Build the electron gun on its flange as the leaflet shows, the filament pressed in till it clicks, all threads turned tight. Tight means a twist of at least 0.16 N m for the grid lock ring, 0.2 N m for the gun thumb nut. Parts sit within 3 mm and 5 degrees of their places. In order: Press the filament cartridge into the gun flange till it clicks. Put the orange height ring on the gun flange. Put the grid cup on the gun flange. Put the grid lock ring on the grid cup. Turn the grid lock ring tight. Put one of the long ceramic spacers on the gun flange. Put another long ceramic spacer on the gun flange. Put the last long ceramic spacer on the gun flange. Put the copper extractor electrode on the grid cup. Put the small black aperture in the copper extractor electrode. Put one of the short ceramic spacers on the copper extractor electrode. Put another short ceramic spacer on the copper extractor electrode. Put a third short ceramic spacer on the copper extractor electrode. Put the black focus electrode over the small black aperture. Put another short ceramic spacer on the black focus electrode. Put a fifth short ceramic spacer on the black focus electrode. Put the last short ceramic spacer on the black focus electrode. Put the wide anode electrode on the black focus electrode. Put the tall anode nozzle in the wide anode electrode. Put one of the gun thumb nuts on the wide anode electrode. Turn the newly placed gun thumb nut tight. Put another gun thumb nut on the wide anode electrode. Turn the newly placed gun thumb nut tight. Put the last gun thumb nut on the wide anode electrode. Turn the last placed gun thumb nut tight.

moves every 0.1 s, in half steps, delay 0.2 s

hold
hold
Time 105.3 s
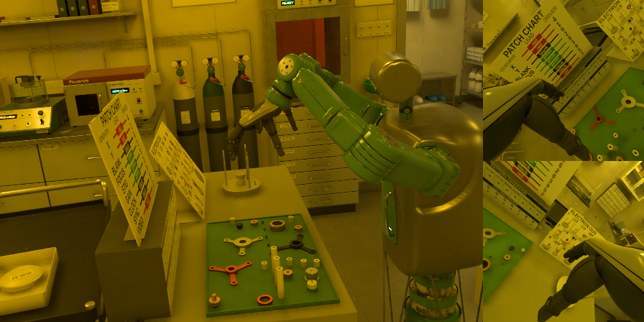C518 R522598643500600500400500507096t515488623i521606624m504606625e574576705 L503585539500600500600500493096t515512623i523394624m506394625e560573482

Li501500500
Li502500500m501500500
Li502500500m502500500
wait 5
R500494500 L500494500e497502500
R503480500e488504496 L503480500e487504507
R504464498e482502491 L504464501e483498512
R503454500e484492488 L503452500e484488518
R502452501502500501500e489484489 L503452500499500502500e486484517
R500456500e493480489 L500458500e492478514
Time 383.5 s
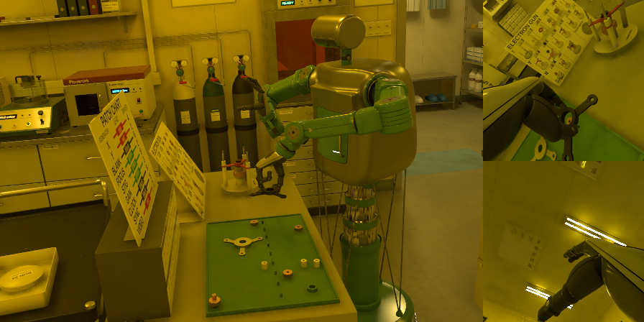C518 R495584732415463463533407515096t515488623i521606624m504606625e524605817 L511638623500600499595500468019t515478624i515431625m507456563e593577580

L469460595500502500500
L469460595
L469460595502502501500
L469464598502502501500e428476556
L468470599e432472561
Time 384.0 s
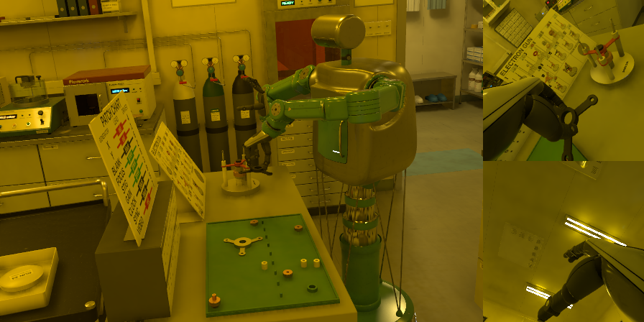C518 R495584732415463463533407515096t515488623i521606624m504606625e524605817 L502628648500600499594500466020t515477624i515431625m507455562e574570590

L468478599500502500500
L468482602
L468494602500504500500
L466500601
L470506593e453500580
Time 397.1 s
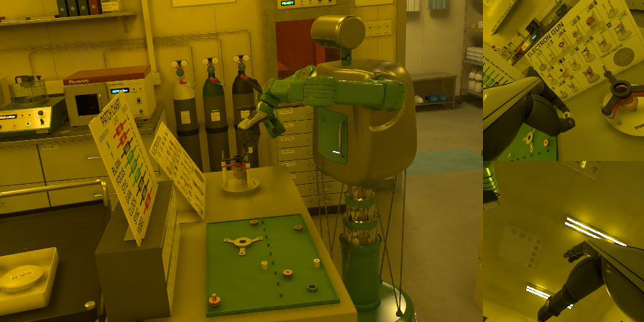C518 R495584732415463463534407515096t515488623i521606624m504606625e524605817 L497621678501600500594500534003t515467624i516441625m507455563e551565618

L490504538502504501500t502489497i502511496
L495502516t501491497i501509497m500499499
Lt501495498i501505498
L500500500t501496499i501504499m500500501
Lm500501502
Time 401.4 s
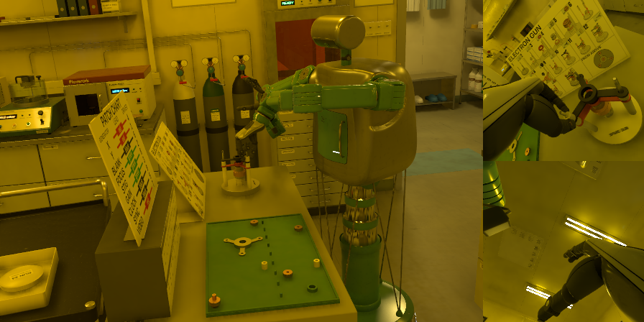C518 R495584732415463463533407515096t515488623i521606624m504606625e524605817 L495631684499600498595501532010t515471625i515437625m507456566e547571625

L524522402500500500500m499501504
L526528399m500501504
L525528400e556510419
L525528400m500500502e560504427
L525528400m500499502
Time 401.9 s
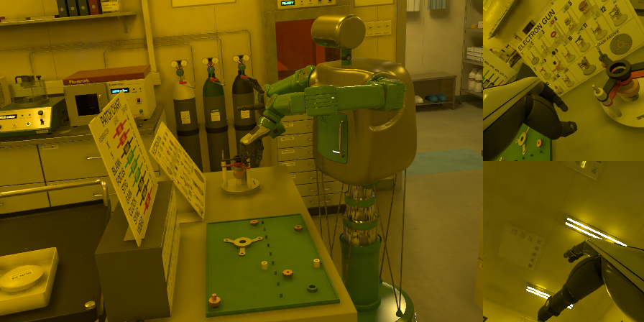C518 R495584732415463463533407515096t515488623i521606624m504606625e524605817 L501636662499600498595501532014t515474624i515433625m507457572e559572604

L526528399
L526530399
L525528400e574510449
L522526408e569506458
L519522418e563504465
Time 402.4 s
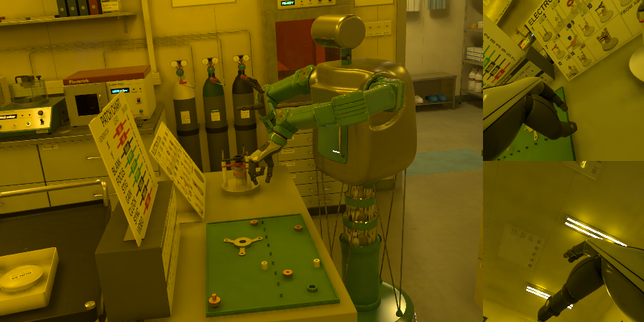C518 R495584732415463462533407515096t515488623i521606624m504606625e524605817 L508643635499600498595501532014t515474624i515433625m507457574e578575587

L514518440
L508510463
L505504484
hold
L500500500
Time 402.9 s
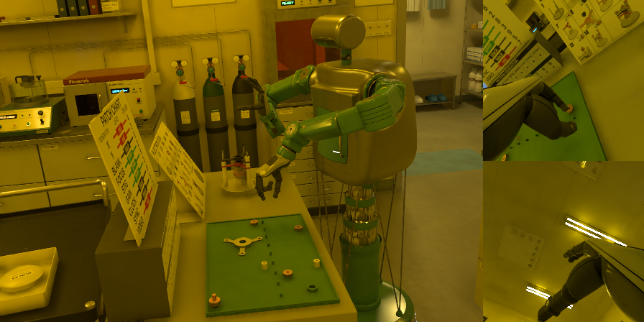C518 R495584732415463463534407515096t515488623i521606624m504606625e524605817 L512648619499600498595501532014t515474624i515433625m507457574e589576581

hold
B500501499
B503509490
B507524476
B511538462
B514545454
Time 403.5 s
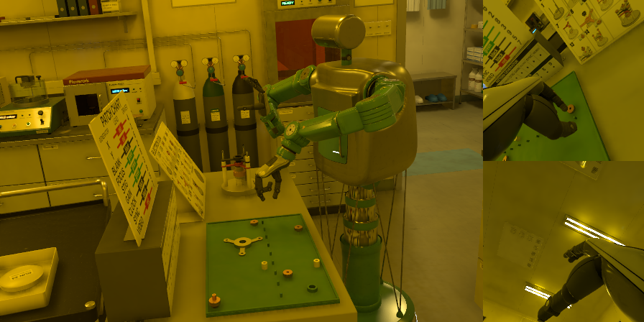C518 R497584732414463466534407514096t515488623i521606624m504606625e528605815 L509647618499600498596501528014t515474624i515433625m507457574e585576577

B514543455
B511535464
B506521479
hold
hold
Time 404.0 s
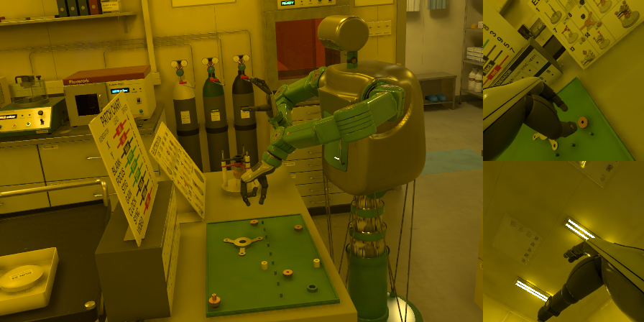C518 R502584725409464478535407508096t515488623i521606624m504606625e545605804 L498648610499600499599501514014t515474624i515433625m507457574e567576561

L499498504
hold
hold
hold
hold
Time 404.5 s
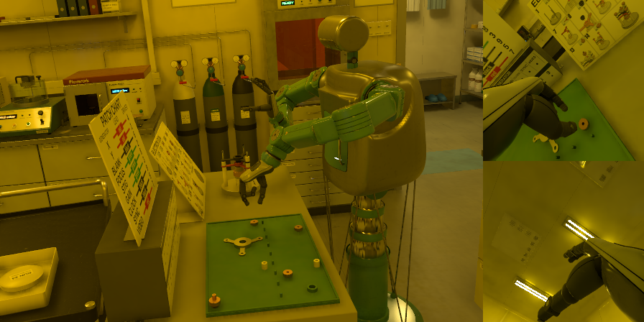C518 R502584726410463478536407509096t515488623i521606624m504606625e545605804 L498648611499600498599501515014t515474624i515433625m507457574e567576561

hold
hold
L501502486500502500500
L502504466500504500500
L504508437500508500500
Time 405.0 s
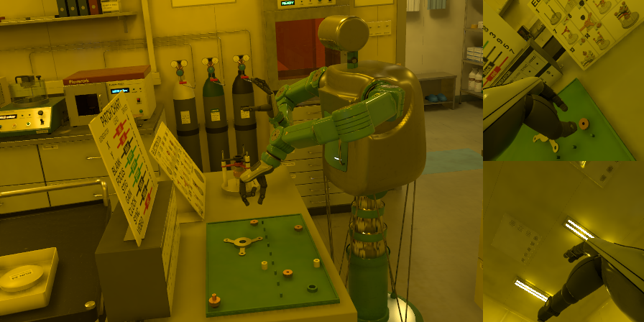C518 R502584726410463478536407509096t515488623i521606624m504606625e545605804 L498648610499600498599501514014t515474624i515433625m507457574e568576561

L506510415501512498500
L507510404501514498500
L507512401500516500500e560494476
L507512401502516501500e552492482
L505512400502514501500
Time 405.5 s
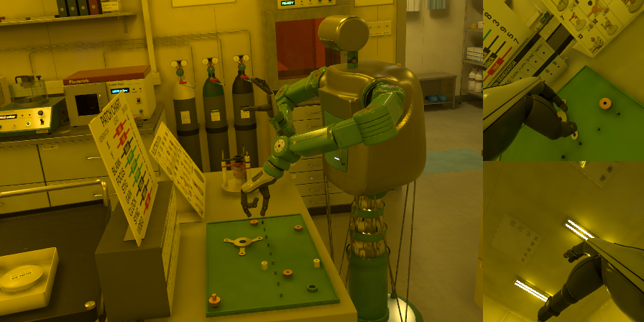C518 R502584726410463478536407509096t515488623i521606624m504606625e545605804 L500651588500600499600501503014t515474624i515433625m507457574e583577553

L506512398500514500500
L506512398500514497500e526514493
L505512400501516498500
L507512401500516500500
L505508410499514502500
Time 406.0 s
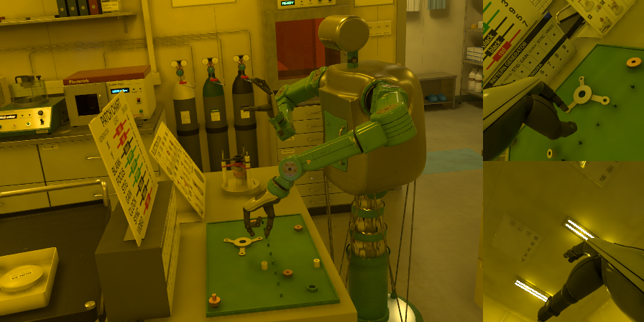C518 R502584726409463478535407509096t515488623i521606624m504606625e545605804 L502654558500600500599500488014t515474624i515433625m507457574e591578551

L505510422500512500500
L503508444500510500500
L502504466
L501502486
hold
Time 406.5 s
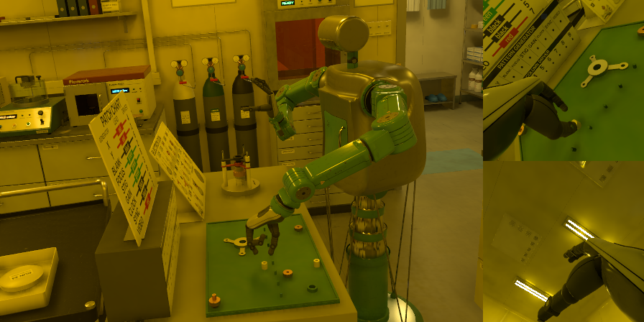C518 R502584726410463478536407509096t515488623i521606624m504606625e545605804 L503656542500600500598501481014t515474624i515433625m507457574e591583551

L500500500
hold
L500502500
L500510500500502500500
L500520500
L500530500
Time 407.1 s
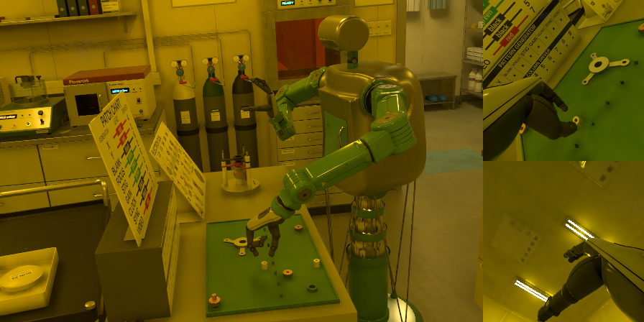C518 R502584726410463478536407509096t515488623i521606624m504606625e545605804 L503657542500600500598500480014t515474624i515433625m507457574e591583551

L500536500
L498530499
L500520500
hold
L500502500
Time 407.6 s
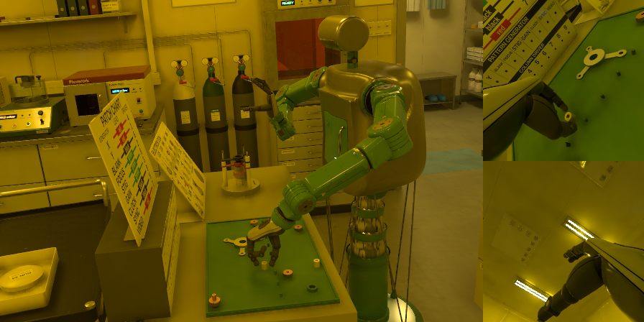C518 R502584726409463478536407509096t515488623i521606624m504606625e545605804 L503664542500600500598500480014t515474624i515433625m507457574e588587552

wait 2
Lt500494500i500505500
hold
Li500505500
Lt500495500i500506500
Lt500495500i501505500
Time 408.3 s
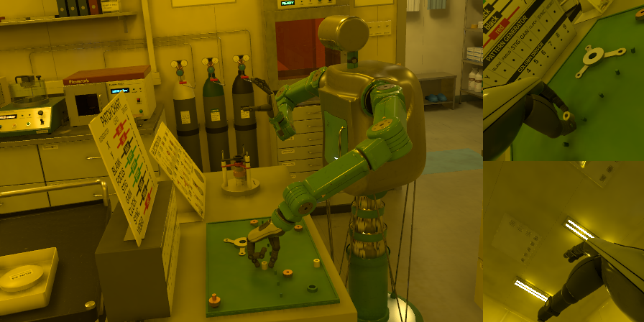C518 R502584726410463478536407509096t515488623i521606624m504606625e545605804 L503664542500600500598500480007t515469625i515437626m507457574e588587552

Lt500495500i501506500
Lt501496498i501505498
Lt501492497i501509497m500500498
Lt501488495i502512495m500500497
L500496500t501488496i502511496m500500497
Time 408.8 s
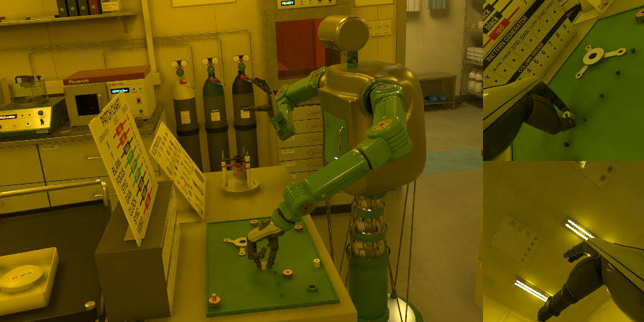C518 R502584726410463478536407509096t515488623i521606624m504606625e545605804 L503664542500600500598500480003t515467625i516441626m507457574e588587552

L499482504t501488496i502512496m500500497
L496466515m500500497
L490460548498504499500m500500497e502468497
L483460583500510497500e497464500
L478462602501512498500m500500497e490470503
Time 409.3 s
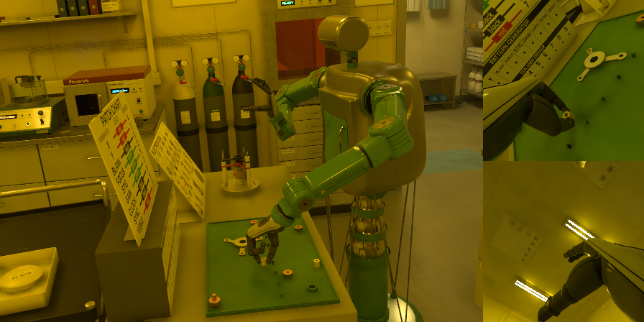C518 R502584726410463478536407509096t515488623i521606624m504606625e545605804 L502660545500600500598500479002t515466624i516441625m507456569e590583552

L479466608500512500500e483474505
L479468608500514500500t502488497m500500497e477478507
L479468608500514500500e469476511
L479468608501512498500m500499498
L479466608503512500500
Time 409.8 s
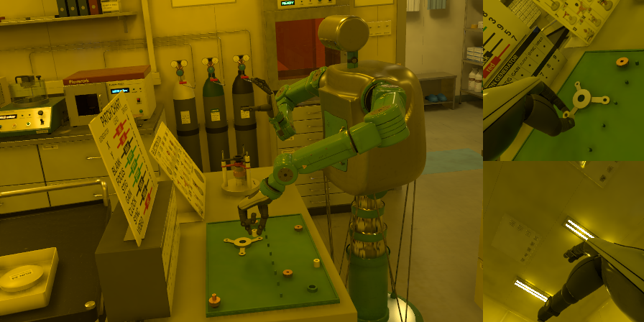C518 R502584726410463478536407509096t515488623i521606624m504606625e545605804 L496650572500600499595500468002t515466624i516441625m507456565e584576553

L480468606502512501500
L480468606500512500500e449474526
L477466607500514500500e445474531
L477466607501514498500e444476535
L480466606503512500500e442476541
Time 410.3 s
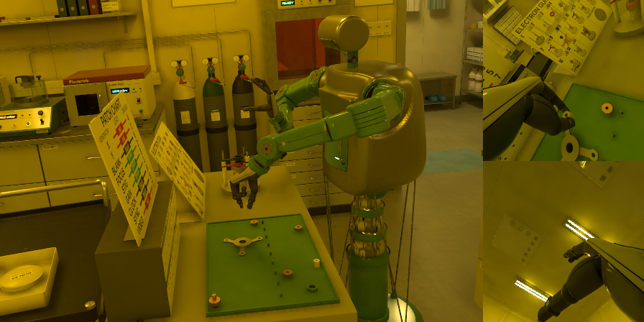C518 R502584726409463478536407509096t515488623i521606624m504606625e545605804 L491641601500600500591500458003t515466624i516441625m507455564e571570559

L479466608502512501500
L479468608500512500500
L480468606500512500500
L478468605502512501500e445482561
L478466605502512501500e448480566
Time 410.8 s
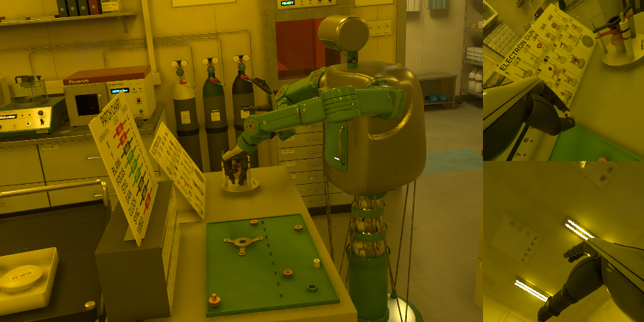C518 R502584726409463478536407509096t515488623i521606624m504606625e545605804 L485633630501600500585499448003t515466624i516441625m507455564e556565572

L479466608500514500500e449482572
L479466608500514500500
L479472608502512501500
L479476608502512501500
L477484609500512500500e464504588
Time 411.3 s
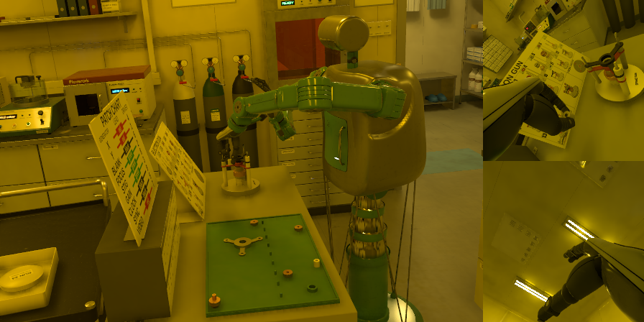C518 R502584726409463478536407509096t515488623i521606624m504606625e545605804 L479624658501600500578499438003t515466624i516441625m507455564e543561591

L477490609499512502500e466506598
L480498604500512503500e473514593
L483504593502510501500e479526585
L485506567502508501500e483538563
L491504541e490536535
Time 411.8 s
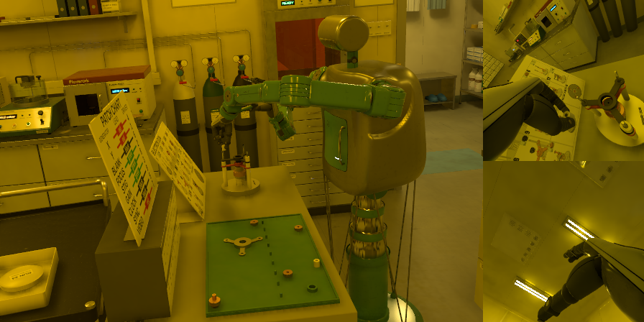C518 R502584726409463478536407509096t515488623i521606624m504606625e545605804 L473621687501600500571499429003t515466624i516441625m507455564e534565616

L496502518
hold
hold
hold
L500502500
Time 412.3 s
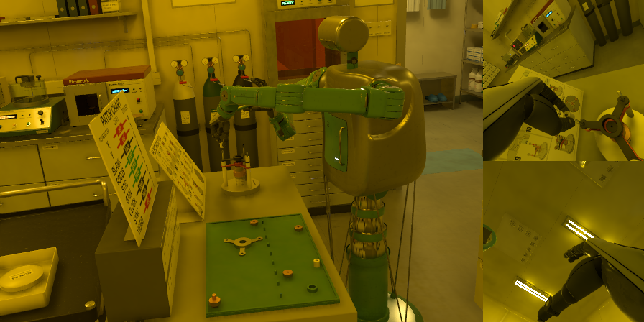C518 R502584726410463478536407509096t515488623i521606624m504606625e545605804 L472622695500600500569500428003t515466624i516441625m507455564e533569621

L500504497e500508497
L500506497500502503500e499516492
L500508497e499516492
L500512500502500501500e498516496
L500512500e498520496
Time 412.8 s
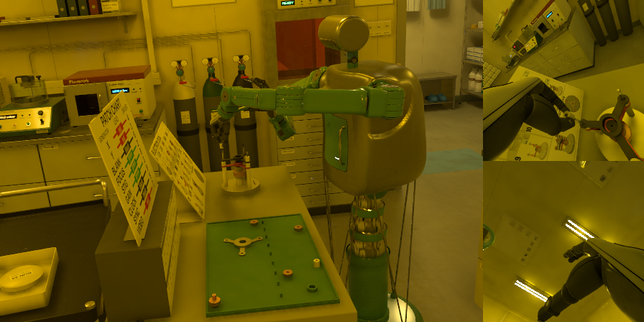C518 R502584726409463478535407509096t515488623i521606624m504606625e545605804 L472623694499600501569501427003t515466624i516441625m507455564e533572619

L502514501e500520497
L500514500t503488496m500500499e500518497
hold
hold
hold
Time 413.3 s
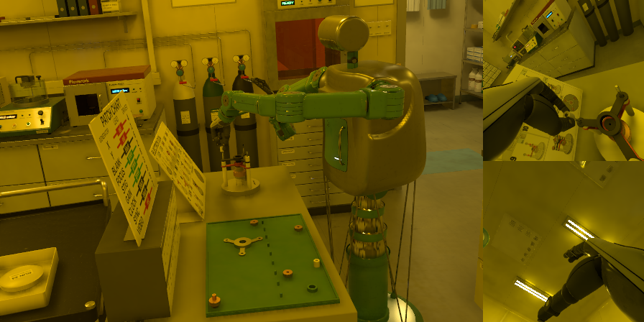C518 R502584726409463478535407509096t515488623i521606624m504606625e545605804 L472626694499600501569502427003t516466624i516441625m507455563e532576619

hold
L500512500
L502524501
L502532501
L500534500
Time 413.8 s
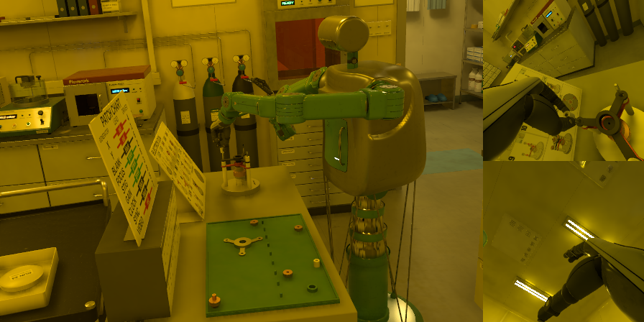C518 R502584726410463478536407509096t515488623i521606624m504606625e545605804 L472629695499600501569502427003t516466624i516441625m507455563e532577619

L500528500
L500518500
hold
hold
hold
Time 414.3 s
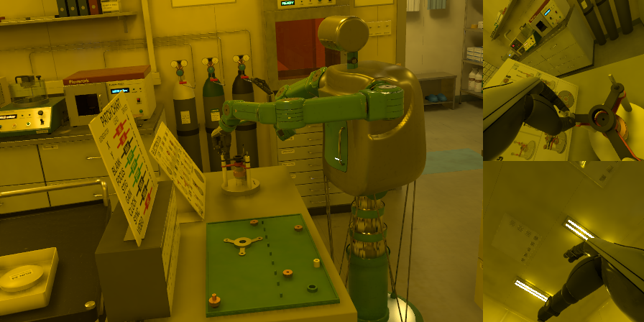C518 R502584726410463478536407509096t515488623i521606624m504606625e545605804 L472634695499600501569502427003t516466624i516441625m507455563e532581619

Lt501494498i501506498
Lt500501500i500501500
Li500499500
L500498500t500501500i500498500
L500482500t500502500i500498500
L501460498t500503500i499497500
L504432488t500506500i500494500m500501504
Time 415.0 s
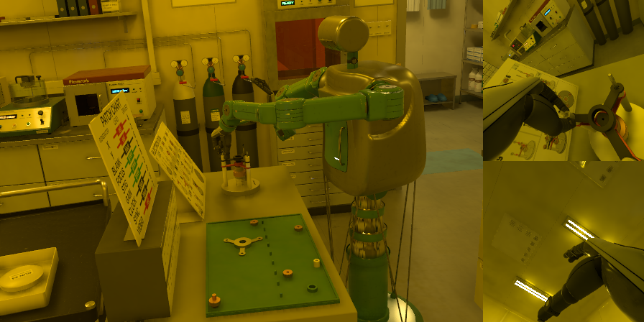C518 R502584726410463478536407509096t515488623i521606624m504606625e545605804 L472634695499600501569502427006t516468624i516439626m507455563e532580619

L511418473i500495500
L525440443500506500500m499501508
L536474416500510500500t499501500
L541504400498512499500m500500502
L544522399498514499500m500500502
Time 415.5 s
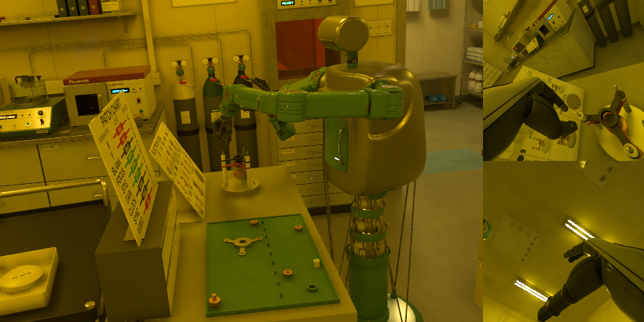C518 R502584726410463478536407509096t515488623i521606624m504606625e545605804 L476618686498600501567502426014t516474624i516433626m506457569e535573605

L544528399500514497500m500500502e543520404
L544530399500514497500e549518409
L544530399500514497500m500500502
L544532399500514497500m500500502
L542528398498514499500
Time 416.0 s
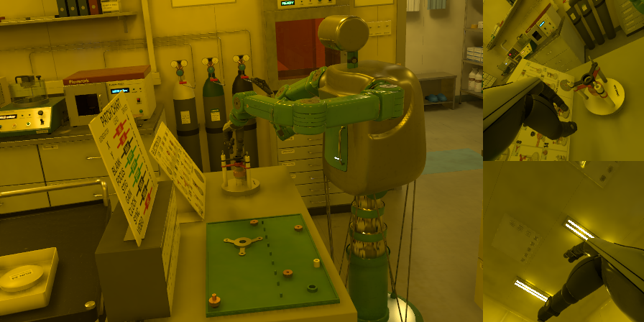C518 R502584726410463478536407509096t515488623i521606624m504606625e545605804 L487623659498600501557502418014t515474624i516433626m506457572e547579580

L544530399498514499500
L544530399500514497500e571516439
L544528399500514497500e569512448
L542526401498514499500e570512453
L542528401498514499500e567514461
